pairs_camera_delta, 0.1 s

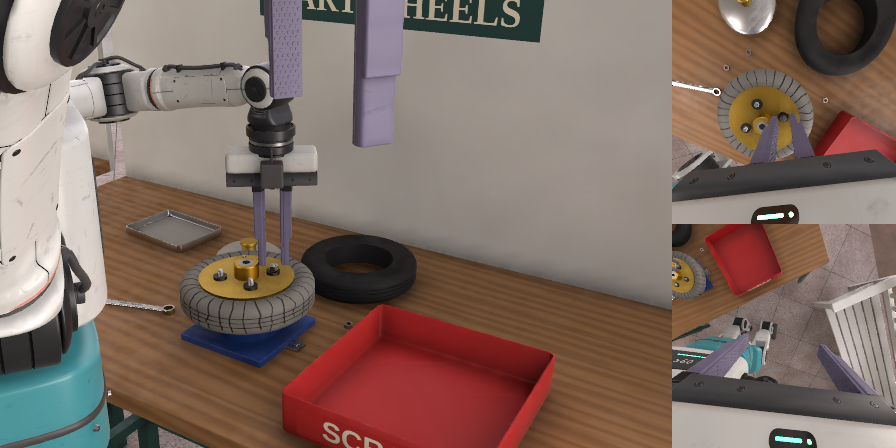R -8 -85 531, -1 92 39, 44 35 -82, 128. L -94 47 1149, -1 92 38, 100 -2 9, 22. Base. Camera 620, 1 -92 -39

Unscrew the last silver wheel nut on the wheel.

R: position x=+0 y=+0 z=+0 | L: position x=-1 y=-8 z=-4 rotation rx=+0.0 ry=+25.1 rz=+10.5 grip=-4 | base forward=+0 left=+0 turn_left=+0.0
